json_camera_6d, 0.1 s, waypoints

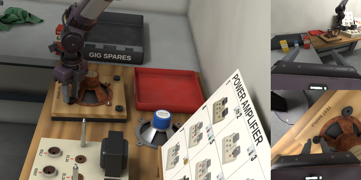R -211 21 1394, -10 84 53, 59 -38 71, 30. L -566 -321 1678, 91 39 -16, -36 54 -76, 110. Base. Camera 840, 10 -84 -53
{"right": {"position": [-0.211, 0.021, 1.394], "rotation": [-0.799, -0.387, 0.460, 0.593, -0.380, 0.710], "gripper": 0.030}, "left": {"position": [-0.566, -0.321, 1.678], "rotation": [0.209, -0.748, -0.631, -0.361, 0.540, -0.760], "gripper": 0.110}, "base": [0.000, 0.000, 0.000]}

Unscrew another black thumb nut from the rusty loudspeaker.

{"right": {"position": [-0.211, 0.019, 1.394], "rotation": [-0.388, -0.526, 0.757, 0.916, -0.131, 0.379], "gripper": 0.030}, "left": {"position": [-0.566, -0.321, 1.679], "rotation": [0.209, -0.747, -0.631, -0.361, 0.541, -0.760], "gripper": 0.110}, "base": [0.000, 0.000, 0.000]}
